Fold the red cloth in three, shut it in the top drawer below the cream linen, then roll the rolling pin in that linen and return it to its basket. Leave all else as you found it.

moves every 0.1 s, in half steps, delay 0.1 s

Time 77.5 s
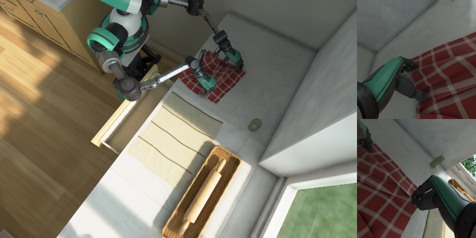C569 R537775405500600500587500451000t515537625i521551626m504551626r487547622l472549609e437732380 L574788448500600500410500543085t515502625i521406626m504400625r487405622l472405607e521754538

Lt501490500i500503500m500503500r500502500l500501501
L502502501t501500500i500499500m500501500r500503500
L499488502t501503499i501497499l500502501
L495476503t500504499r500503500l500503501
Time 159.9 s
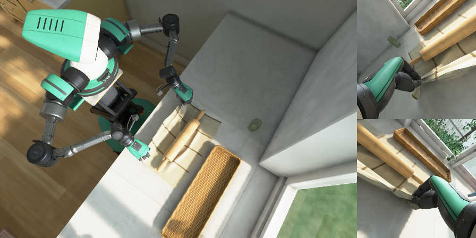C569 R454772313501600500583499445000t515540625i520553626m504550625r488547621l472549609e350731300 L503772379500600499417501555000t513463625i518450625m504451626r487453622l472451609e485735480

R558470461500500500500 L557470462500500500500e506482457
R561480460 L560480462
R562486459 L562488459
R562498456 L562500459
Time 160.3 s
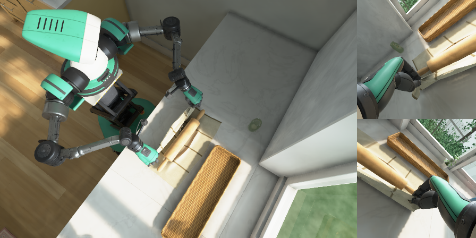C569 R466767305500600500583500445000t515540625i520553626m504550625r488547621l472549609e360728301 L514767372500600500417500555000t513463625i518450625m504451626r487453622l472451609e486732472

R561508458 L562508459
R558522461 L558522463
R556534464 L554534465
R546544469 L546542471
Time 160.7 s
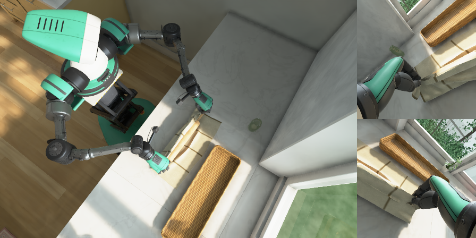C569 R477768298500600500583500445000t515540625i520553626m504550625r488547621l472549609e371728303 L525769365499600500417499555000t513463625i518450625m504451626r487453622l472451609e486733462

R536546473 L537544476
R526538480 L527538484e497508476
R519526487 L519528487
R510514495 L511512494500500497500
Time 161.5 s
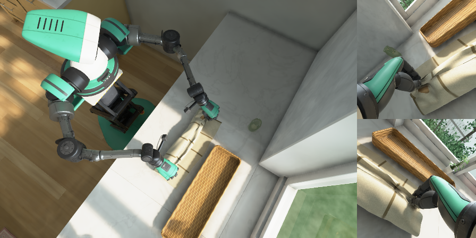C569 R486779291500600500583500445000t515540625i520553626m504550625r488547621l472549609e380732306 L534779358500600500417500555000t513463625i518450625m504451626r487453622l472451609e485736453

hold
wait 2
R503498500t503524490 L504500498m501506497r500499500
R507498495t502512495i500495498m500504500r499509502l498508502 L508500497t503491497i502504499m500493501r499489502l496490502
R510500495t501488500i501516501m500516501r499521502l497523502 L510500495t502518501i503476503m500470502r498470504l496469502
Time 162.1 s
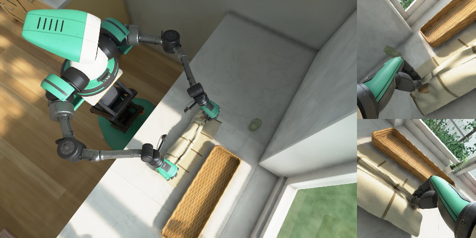C569 R487778291500600500583500445000t515539625i520553626m504550625r487547622l472550609e380732306 L535779358500600500417500555000t513463625i518450625m504451626r487452622l472450610e485736453

R511500494t500472499i501527500m500528501r498537501l500532500 L508498494t502538500i503458502m500458501r500457501l500458498
R511498494t500468500i500530498m500529500r500526499l501524499 L509496492t501540500i502454499m501462498r500464498l503469496
R512494492t500479499i500519498r502512498l501513498 L511494491t500525498i501473496r502480496l502484496
R511490494t500492499r502505498l502507498 L511490494t500512498i500488497m500492498r501491497l502492497
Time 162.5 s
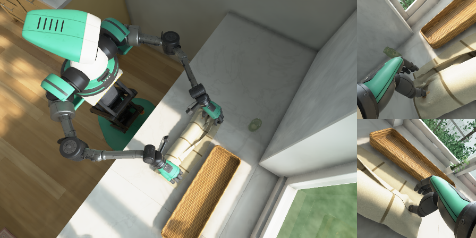C569 R489778290500600500583500445052t515513625i521580626m504580626r486581623l471582611e382732307 L537779357500600500417500555074t515499625i521410628m504408626r486408623l470408609e485736451

R510484495 L509486492t500503500i500496498
R505470497 L505478497i500498499
R503458503 L501470498t500498500
R499448528495500493500 L500454506
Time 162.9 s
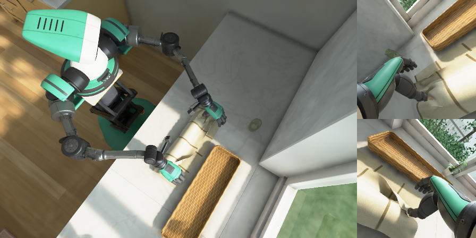C569 R491774289501600500583500445061t515509624i521584625m504585625r488585621l472587609e384731308 L539776356500600500417500555086t515504625i521403626m504404625r487402621l472404606e484735448

R497452561491500486500 L499442513
R498472591484500478500 L499440531497500497500
R499498608483500474500 L501444551497500495500
R499514616481500473500 L503454566497500495500
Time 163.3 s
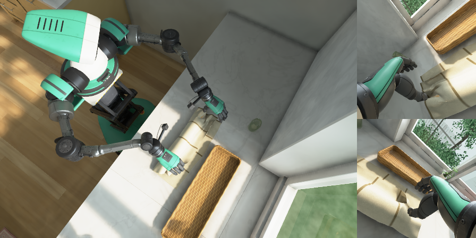C569 R491767299509599494583489445061t515509624i521584625m504585625r488585621l472587609e380728306 L539766358501600499417501555084t515503624i521403625m504404625r487402621l472403606e485731451

R501516615481500473500 L503464569497500495500e508488573
R500518609483500474500e514510505 L503470564497500495500e503490569
R500516603484498476500 L501474554495500496500e500494561
R501512591487498478500 L502476544497500497500
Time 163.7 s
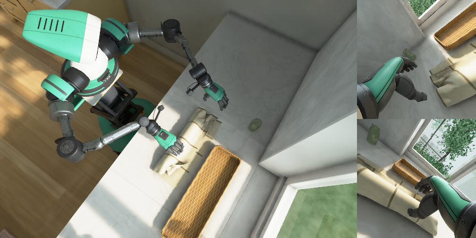C569 R491770323530593480578464449061t515509624i521584625m504585625r488585621l472587609e380731306 L540758373506600496417507555084t515503624i521403625m504404625r487402621l472403606e486729465

R499512574489500482500 L501482538497500497500
R501508554492500488500 L499486528
R501506538494500492500 L500490521
L499494510500500500500
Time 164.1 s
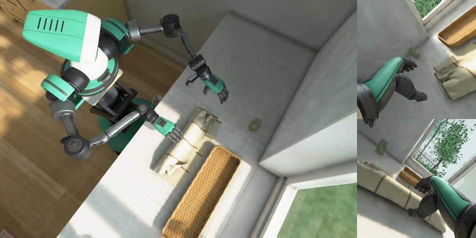C569 R492771337541587474573451452061t515509624i521584625m504585625r488585621l472587609e385733308 L540754380508600494417510555084t515503624i521403625m504404625r487402621l472403606e486729474

R499502507
hold
hold
L500500500
Rt500501501i500501500
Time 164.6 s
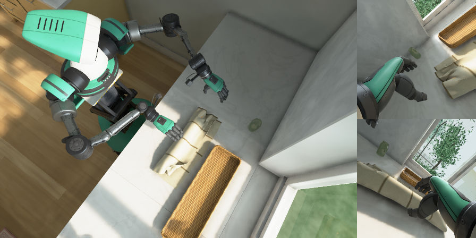C569 R492772339542587473573450452061t515509624i521584625m504585625r488585621l472587609e387734309 L540754380508600494417510555084t515503624i521403625m504404625r487402621l472403606e486729475

Rt516504501i501510499m500504501r500501500
Rt542530495i502528494m500519501r499511500l499503499
Rt553554478i504544483m500543495r498527498l495512496
Rt536570461i505545475m501558479r496543488l491525487
Rt497569454i503526483m501545477r496545478l491526483
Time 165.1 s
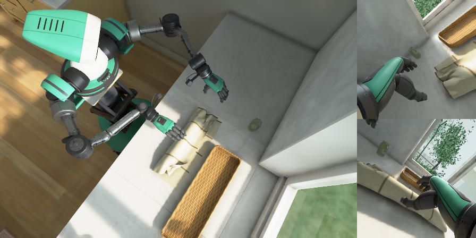C569 R492772339542587473573450452060t557535619i523613619m504607626r487598622l471591607e387734309 L540754380508600494417510555084t515503624i521403625m504404625r487402621l472403606e486729475

Rt483545469i501510491r497530480l493522482
Rt487520486i501505494m500508492
Rt495506495m500503497r499505495l498506494
R500502500t497501500 Lt500502500i500498500m500498500r500498500l500497499
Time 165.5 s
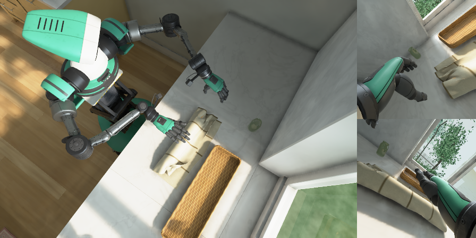C569 R492772339542587473573450452029t558603575i526640600m504652603r483643600l461621587e387734309 L540754380508600494417510555084t515503624i521403625m504404625r487402621l472403606e486729475

R500516500i500501499 Lt500505500i500495500m500495500r500496500l500495498
R499536502 Li500496500
R497560503e503520503
R499576504500498500500e515494508
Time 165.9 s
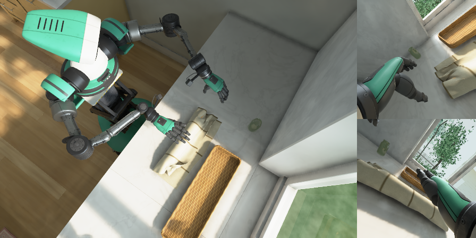C569 R492774339541587473573450452030t555604575i527643597m504654602r482645597l460623585e387735309 L540754380508600494417510555092t515507624i521399625m504400625r487400621l472400605e486729475

R499576504e524468513
R499564502e530456518
R499546502e525462520
R501534498e521472516
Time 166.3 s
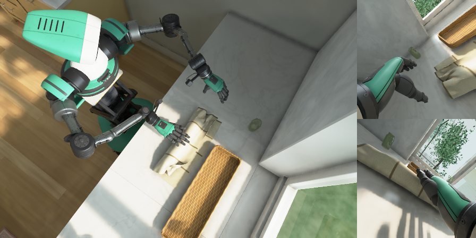C569 R492790339542587473573450453030t555604575i527643597m504654602r482645597l460623585e391731311 L540754380508600494417510555094t515508624i521399625m504399625r487399621l472400605e486729475

R509516492e515488510
R522510484e510498506
R539504473r500499500e513504509
R553502464e516506512
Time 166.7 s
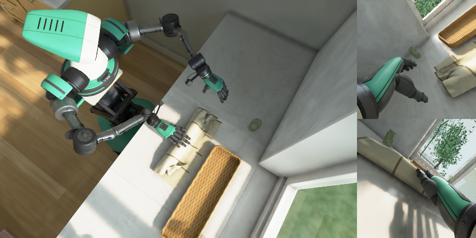C569 R494793338542586472573449454030t555604574i527644596m504654602r482646597l460625582e394728314 L539754381508599494417510555094t515508624i521399625m504399625r487399621l472400605e486729475

R561502458t501499501r500499500l501497503e519508514
R564502455e522508517
R566504454t501498503r500500501l500500499e527510521
R566504454t501498504r500501500
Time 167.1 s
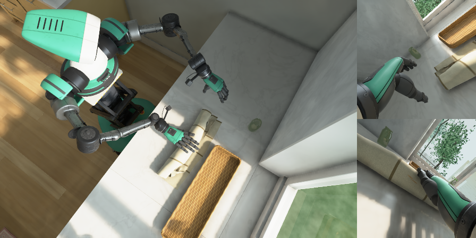C569 R505793330543586473573450453028t555605572i527643597m504654602r482644597l461622586e398728317 L540754381508599494417510555094t515508624i521399625m504399625r487399621l472400605e485729475

R565504456t500498504
R565506456t501498504
R561508458t501498503
R554510462
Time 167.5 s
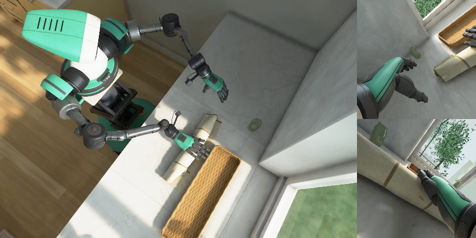C569 R518791322543587474573450453029t555604575i527643597m504654602r482645597l460623585e403731321 L539754381508599494417510555094t515508624i521399625m504399625r487399621l472400605e486729475

R540514469t502498501
R530510478
R515494489t501500500
R504472501
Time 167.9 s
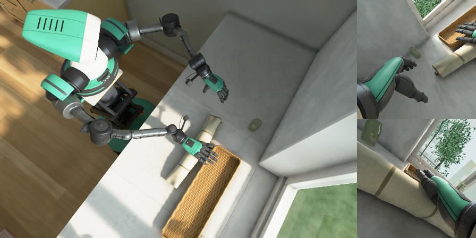C569 R527790316542587474573451453031t556602576i527643597m504654602r482645597l460623585e408733327 L540754380508599494417510555094t515508624i521399625m504399625r487399621l472400605e486729475

R494442516499500502500t500501499
R485418535505500504500t499501498 L500498503
R476422561511500509500t499501498 L498502511498500499500
R470440583517500514500t499501499 L497510521497500500500
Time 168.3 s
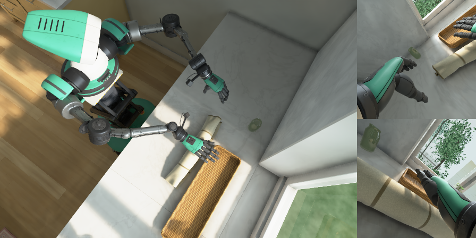C569 R526781319541588475574452452031t556603575i527643597m504654602r482645597l460623585e407727325 L540754380508600494417510555094t515508624i521399625m504399625r487399621l472400605e486729475

R468456597520500517500 L497522537494500500500
R470460598521498518500 L499528550492500501500
R471464597520498520500 L500530555490500502500
R471466591518498519500 L499528552490500502500
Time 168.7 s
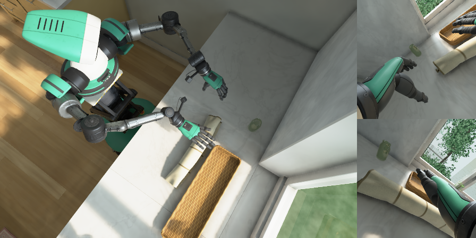C569 R520771336532594486578466447030t556604574i527643597m504654602r482645597l460623585e406718326 L540757387508599491417512554094t515508624i521399625m504399625r487399621l472400605e484732483

R473472580515500516500 L499524544493500502500
R479476564514500512500 L498522536494500500500
R486482546511500509500 L499514526496500502500
R490488533508500507500 L500512518496500502500
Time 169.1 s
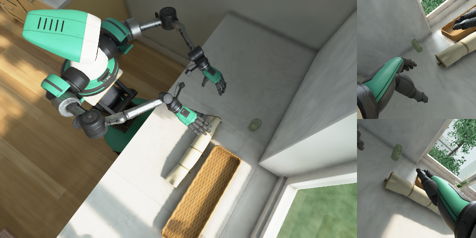C569 R514765353521598496581480445030t556604574i527643597m504654602r482645597l460623585e407714329 L539762396508599485417515554094t515508624i521399625m504399625r487399621l472400605e481735493

R493492518505500504500 L499504510
hold
hold
R501500498 L500500500
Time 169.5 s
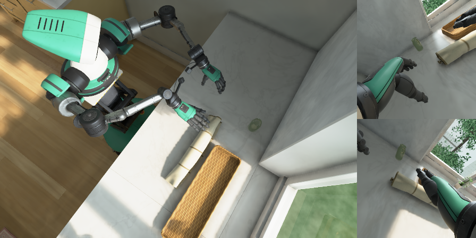C569 R512764358518598500581485444030t556604574i527643597m504654602r482645597l460623585e407713330 L539764398507598483417515553094t515508624i521399625m504399625r487399621l472400605e480735496

hold
hold
Rt503498501i500499502
Rt519481511i498491510m500493506r501498502l500500501
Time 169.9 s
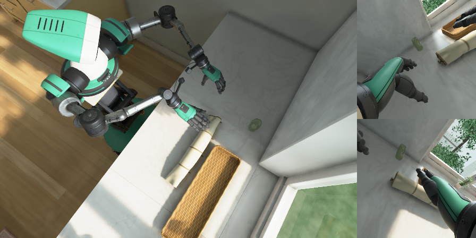C569 R513764357518598500581485444030t556604574i527643597m504654602r482645597l460623585e407713330 L539764398507598483417515553094t515508624i521399625m504399625r487399621l472400605e480735496

Rt521452530i496482517m500479516r502489511l502498503
Rt499425544i495473521m500467519r503482515l505492510
Rt456411539i496474517m499467515r504468520l509485515
Rt442431520i498480510m499477508r503474513l509484514
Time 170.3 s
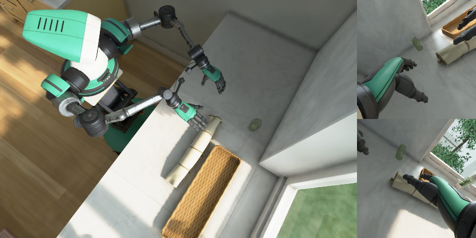C569 R512764357518598500581485444055t576560604i523626614m505632618r484635608l462620589e407713330 L539764398507598483417515553094t515508624i521399625m504399625r487399621l472400605e480735496

Rt460460504m500486503r502482507l506490508
Rt484482497
Rt492493498
Rt494497499
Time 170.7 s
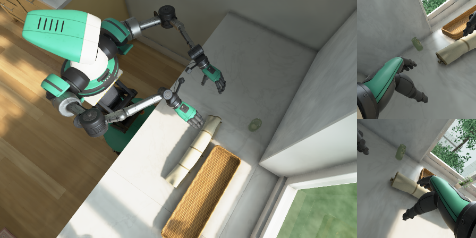C569 R512764357518598500581485444096t521491624i521606624m504607625r487607621l471605602e407713330 L539764398507598483417515553094t515508624i521399625m504399625r487399621l472400605e480735496

B501497500
B505489500
Rt499500500 B511476500
B517464501
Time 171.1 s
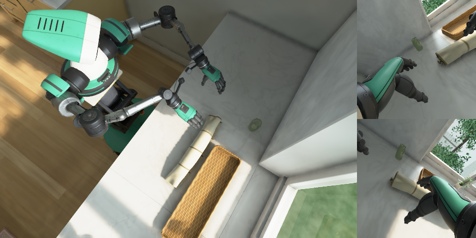C569 R512764357518598499581485444096t516488623i521606624m504607625r487607621l471605602e407713328 L539764398507598483417515553094t515508624i521399625m504399625r487399621l472400605e479735495

B522453501
B525446501
B527441501
B528440501
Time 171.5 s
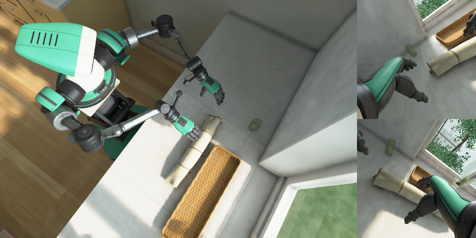C569 R510764337518598500581485444096t515488623i521606624m504607625r487607621l471605602e404713310 L536764378507598483417515553094t515508624i521399625m504399625r487399621l472400605e476735476

B528440501
B526445500
B522452500
B517463500
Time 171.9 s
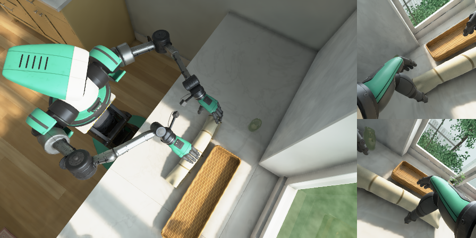C569 R506764311518598500582485444096t515488623i521606624m504607625r487607621l471605602e401713284 L532764352507598483417515553094t515508624i521399625m504399625r487399621l472400605e472735450

B512475501
R499496510 B506488500
hold
hold
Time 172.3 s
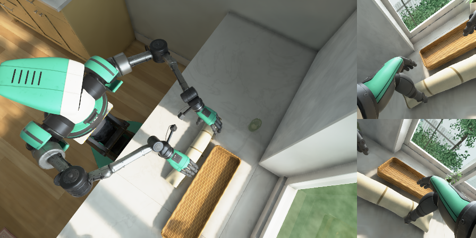C569 R504764299518598500582485444096t515488623i521606624m504607625r487607621l471605602e399713272 L531764340507598484417515553094t515508624i521399625m504399625r487399621l472400605e470735438

hold
hold
hold
hold
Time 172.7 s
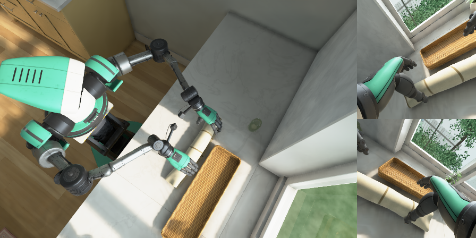C569 R504764300518598500582485444096t515488623i521606624m504607625r487607621l471605602e399713272 L531764341507598483417515553094t515508624i521399625m504399625r487399621l472400605e470735438

hold
hold
hold
hold
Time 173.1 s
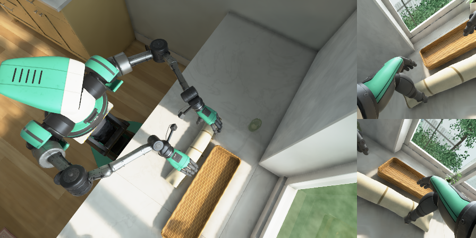C569 R504764300518598500582485444096t515488623i521606624m504607625r487607621l471605602e399713272 L531764341507598483417515553094t515508624i521399625m504399625r487399621l472400605e470735438

R498520499503500503500t500504501i500495502m500495500r500495500l501496502 L500520500503502503500
R499542502505502507500t500505501i500493502m500498500 L500542500505502507500
R499566502506502511500t500501500i500496501m500498500r500498500l500499501 L500566500506504511500
R499576502508502512500t500501500m500498500r500499500l500498501 L501574498506504511500
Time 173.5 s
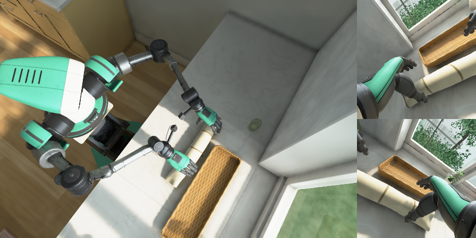C569 R504768299516599501582487444096t515491624i521602625m504603625r487603621l472602603e399715272 L531768341505599485417512554094t515508624i521399625m504399625r487399621l472400605e471736438

R499576502l500499501 L501574498506504508500
R500564500503500505500 L501564498505502504500
R500548500 L500548500
R500536500 L499536502
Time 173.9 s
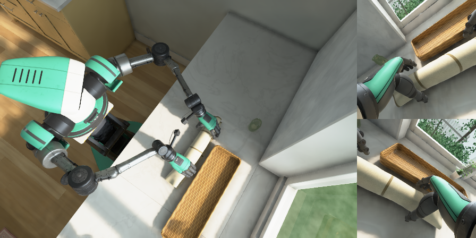C569 R504782300510599505582495443094t515492624i521601625m504602625r488602621l472601604e402722273 L531782340499599489418505556094t515508624i521399625m504399625r487399621l472400605e471740436

R500518500 L500518500
hold
hold
hold
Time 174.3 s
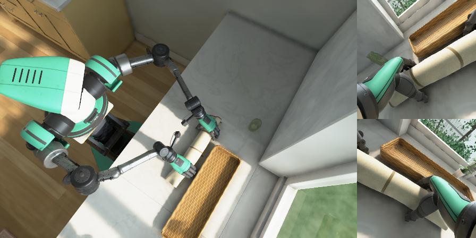C569 R504787300510599505582495443094t515492624i521601625m504602625r488602621l472601604e403724273 L531787341499599489418505556094t515508624i521399625m504399625r487399621l472400605e471742436

hold
hold
L498498499
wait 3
R500496500t500507500i500494500m500494500r500494500l500496502 L501496498t500493500i500506500m500506500r500507500l500505502
Rt500513500i500488500m500489500r500488500l500492504 Lt500488500i500511500m500511500r500512500l500510504
R500496500t500513500i500488500m500488500r500487500l500491504 L503496500t500488500i500511500m500512500r500513500l500512504
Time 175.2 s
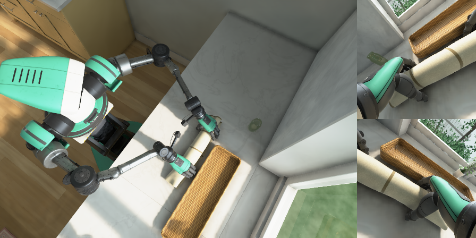C569 R504786300510599505582495443086t515497624i521597625m504598625r488598621l472599605e403724273 L531787340499599489418505556086t515504625i521403626m504402625r487403621l473405607e471741436

Rt500513500i500488500m500488500r500487500l500490503 Lt500489500i500511500m500512500r500513500l500511501
R499496502t500514500i500488500m500488500r500487500l500489502 L500496500t500487500i500511500m500512500r500513500l499508499
Rt500513500i500488500m500488500r500488500l500488500 Lt500487500i500511500m500512500r500512500
R498496499t500510500i500490500m500488500r500494500l500489500 L498496499t500489500i500511500m500511500r500505500
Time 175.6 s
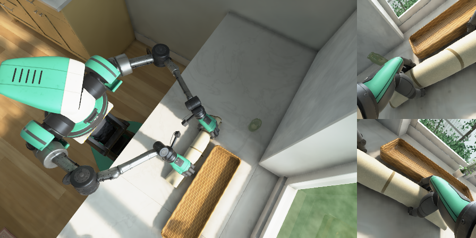C569 R504786300510599505582495443053t515514624i521580625m504582625r488580621l472584610e402724273 L531786340499599489418505556055t515488624i521418626m504418625r487420621l473421609e471741435

R498494499t500508499i500496499m500498499r500496500l500495500 L500494500t500496500i500502500m500501500r500504500l500502500
R500480500t501520497i500491499m500497499r500495500l500497500 L500480500t501485498i500507499m500503499r500505500l500504500
R500462500t502528493i500486497m500495498r500495500 L500462500t502474494i500512497m500506498r500505500l500504500
R500434500498500496500t502527494l500498500 L499434502497500497500t502472493i500514497m500507498r500506500l500503500e502476501
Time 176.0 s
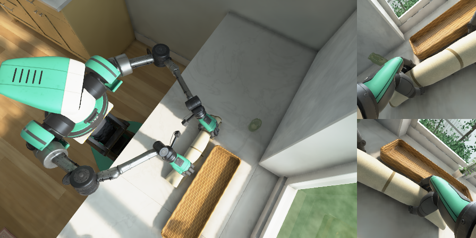C569 R504784300509599505582495443046t515517624i521577625m504577625r487578622l472576609e402723273 L531784340499599489418505556047t515485625i521423626m504423625r487422622l472424609e471741435

R497412500497500495500t502526494i499485498m500493499r500496499l500498500 L496414502497498495500m500508499r501504499l500502500
R496402502495500493500r500496499 L496402502495498493500t502474494i500515498m500508498r501505499
R496408502494500492500m500493499l500498500 L496408502495496493500t502474494l500502500
R499422502495500493500t502525494i500484497 L497420503495496493500r500504499
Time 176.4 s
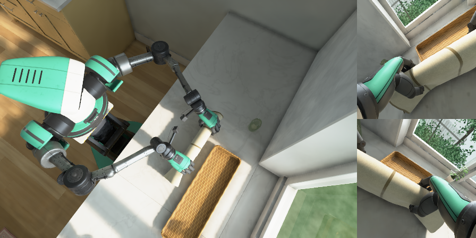C569 R504768300513599503582491443042t515520624i521576626m504576625r487577622l472574609e400716272 L531768340502599487418509556044t515482624i521423625m504424625r487422622l472426609e471737436

R500436500497500495500 L497436503495498493500m500508498
R499452502495500496500 L499452502497498495500t502473494i499515497
R499464502m500493498l501499500 L497464500497498497500
R497480500 L497478500
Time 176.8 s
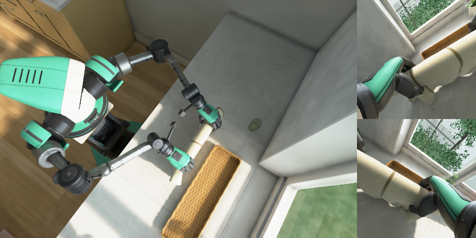C569 R504756300517598500581486444042t515520624i521576625m504576625r487577622l472573609e399711273 L531757340506599484417514554044t514482624i521423625m504424625r487422622l472428609e471734437

hold
hold
hold
hold
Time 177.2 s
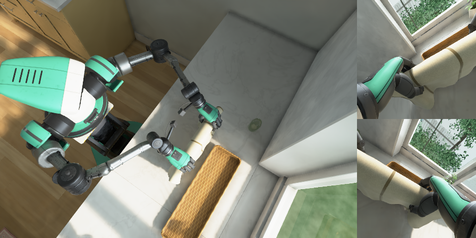C569 R504755300517598500581486444042t515520624i521576625m504576625r487577622l473572609e398710273 L531755340506598484417514554044t514483624i521423625m503424625r487422622l472428609e471733436

hold
hold
hold
hold
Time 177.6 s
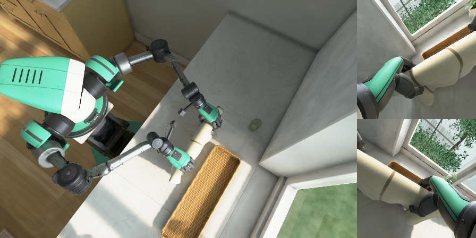C569 R504755300517598500581486444042t515520624i521576625m504576625r487577622l473572609e398710273 L531755340506598484417514554044t514482624i521423625m503424625r487422622l472428609e471733436

hold
hold
hold
hold
